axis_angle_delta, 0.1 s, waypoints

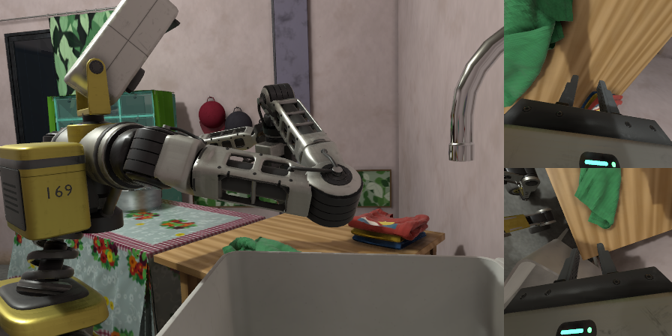R 361 -227 232, 14 9 -99, 99 -3 14, 34. L 595 -16 161, 40 3 -91, 88 28 40, 36. Base. Camera -307 -838 400, 68 72 -12, 72 -69 -5

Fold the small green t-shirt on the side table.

right position: -0.1 -0.1 0.0
left position: 0.0 -0.6 0.0; rotation: -0.14 -0.62 -0.77 0.8
base: 0.0 0.0 0.3
